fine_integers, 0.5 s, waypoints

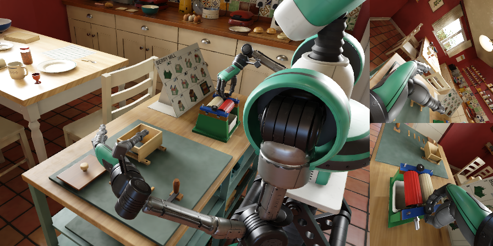R 424 -433 149, -1 -1 -100, 54 84 -1, 24, tips 14 22 124, 24 62 126, 7 62 126, -10 40 66, -21 39 59. L 411 280 322, 31 -95 8, -95 -30 12, 96, tips 15 12 123, 21 -106 124, 4 -106 125, -13 -107 122, -28 -104 102. Base. Camera -33 735 738, 42 -74 -52, -85 -52 5
42360,-43313,14903,-8770,-30127,163,2440,1404,2232,12435,2389,6187,12591,673,6158,12561,-968,3998,6620,-2144,3892,5936,41053,27957,32193,14080,-8977,13964,9600,1502,1197,12309,2112,-10565,12424,396,-10618,12530,-1256,-10690,12154,-2815,-10437,10222,0,0,0

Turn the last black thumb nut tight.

42285,-43418,14789,-22670,-21680,119,546,1784,5186,11503,2084,4544,11960,537,4733,11818,-964,3996,6110,-2059,3955,5451,40993,27926,32215,14081,-8979,13967,9600,1500,1195,12310,2112,-10563,12425,396,-10616,12531,-1257,-10690,12154,-2815,-10436,10223,2,-12,-1
